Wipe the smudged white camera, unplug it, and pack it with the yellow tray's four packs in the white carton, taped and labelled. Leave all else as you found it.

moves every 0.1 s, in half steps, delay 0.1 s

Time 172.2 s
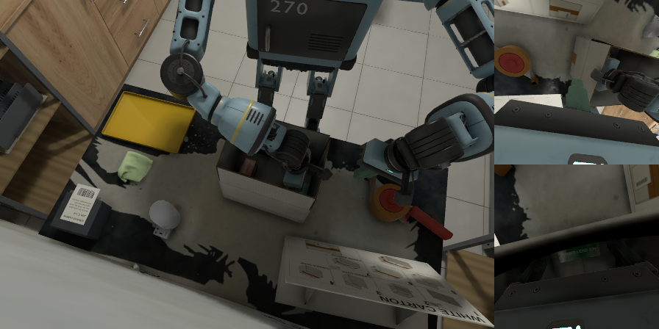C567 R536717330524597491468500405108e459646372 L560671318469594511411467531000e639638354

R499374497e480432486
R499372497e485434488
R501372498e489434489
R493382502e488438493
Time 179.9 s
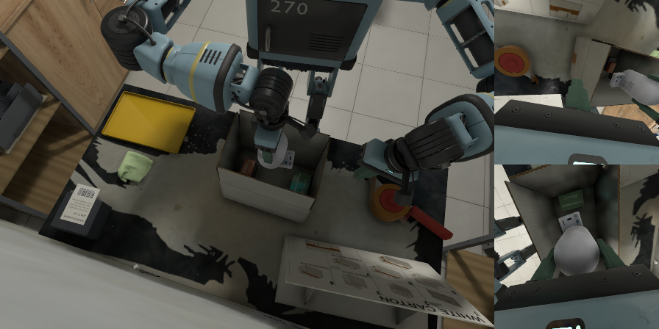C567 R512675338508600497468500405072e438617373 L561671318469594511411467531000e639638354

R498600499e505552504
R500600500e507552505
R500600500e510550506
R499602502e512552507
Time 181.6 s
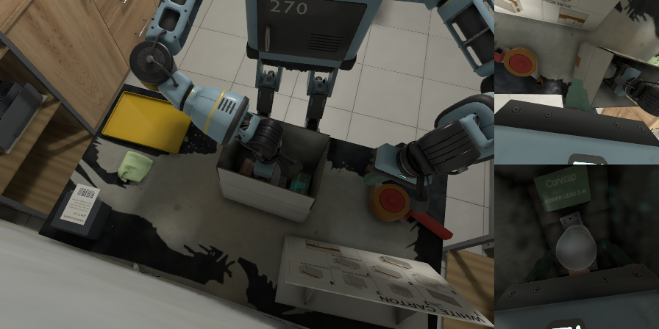C567 R512713338508600497468500405089e442637375 L569665310471595508408470525000e641633353

R496416490e488452493 L567456434497484490500
R491408479e488446491 L567454434497484490500
R486412460e497452490 L567454434497484492500
R483428446e504462491 L563460439498484493500
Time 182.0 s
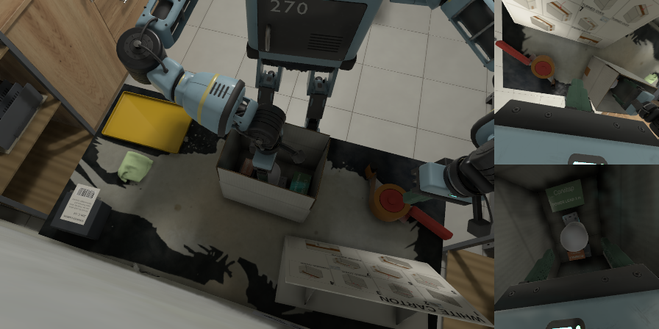C567 R511696336508600497467500405089e440629374 L582657297476597504404475515000e640627352

R488450461 L539474462498490495500
R499474491
R512490535
R523496572
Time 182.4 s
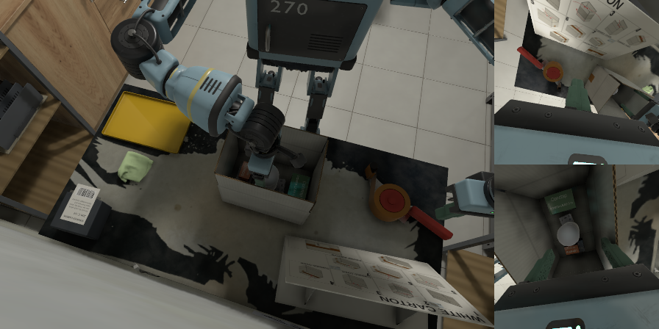C567 R509685330508600498468500405089e440623373 L591651289479598501403479508000e639623350

R530500587
R530500583 L500500500
R517494550e497494501
R503482514e498484499
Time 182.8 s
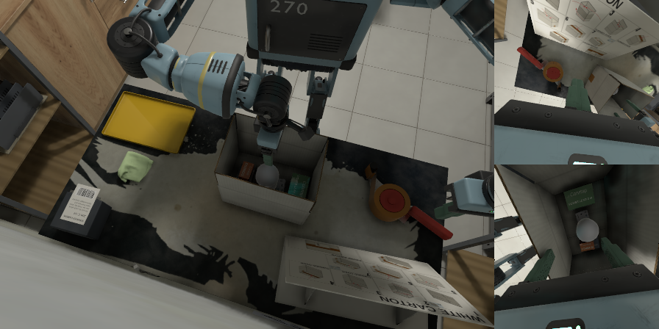C567 R514685345508600497468500405089e438624374 L591651289479598501403479508000e639623350

R493448480501504498500e496470499
R485422457503512499460e496460499
R476426437503532497460e497464501
R468444423507552494460e499474502
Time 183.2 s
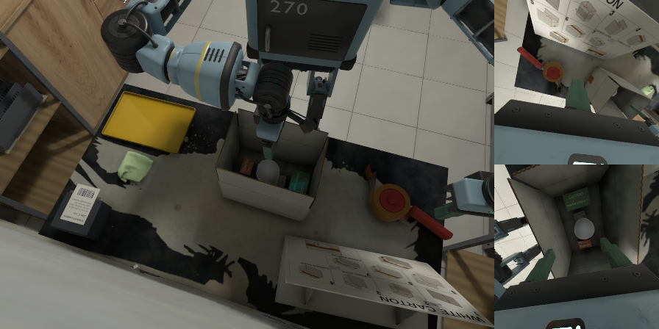C567 R512672341509600497460501408072e437616374 L591651289479598501403479508000e639623351

R464458417507562492460 L500502500
R464462417507566492460
R466466418509566493464
R466466418509566493500
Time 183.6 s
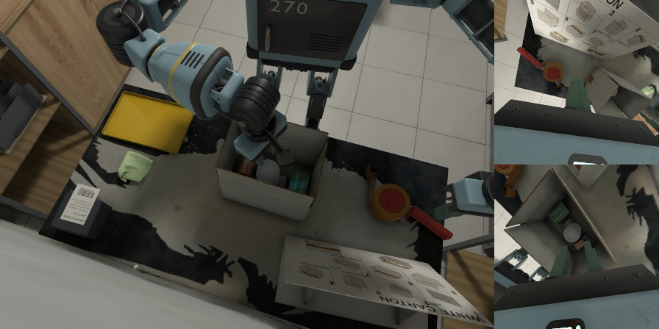C567 R505662323514599498423510437014e439613373 L591651289479598501403479508000e639623351

R466466418509566495500
R465464420511566494500
R466466422511564494500e544476481
R469468425509558495500
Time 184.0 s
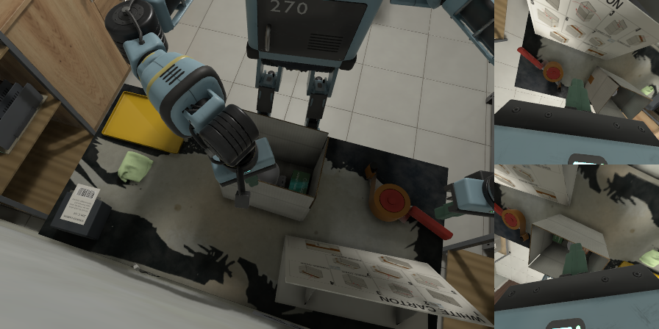C567 R497655305519598500403519484000e447609369 L591651289479598501403479508000e639623351

R479478449505538498500
hold
R499500497
R498500499498500499500
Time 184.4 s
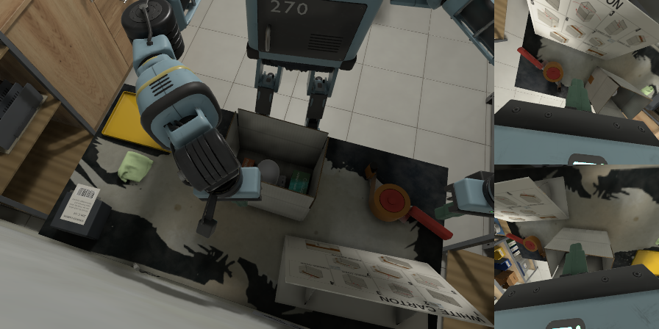C567 R494651296521598499402521507000e453607368 L591651289479598501403479508000e639623351

hold
B493499493
B479498478
B464497462
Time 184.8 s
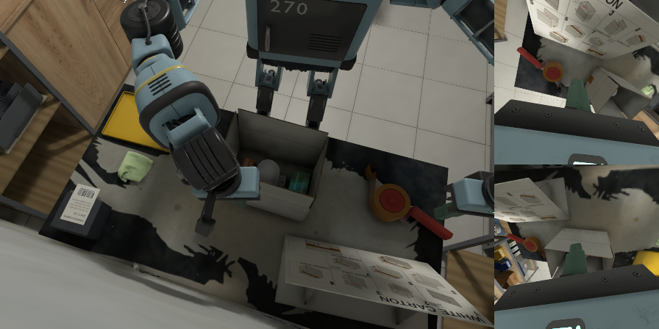C567 R491652298521598499403521509000e451608374 L589652289479598502403479510000e637623352

B453496450
B448496445
B449497446
B456497453
